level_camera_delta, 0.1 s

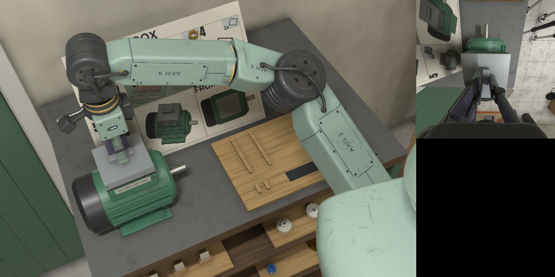R -241 794 604, -1 100 0, 40 0 -92, 13. Base. Camera 1855, -6 78 62, 100 8 0

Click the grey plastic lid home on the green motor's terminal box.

R499507501500500500487 B500500500
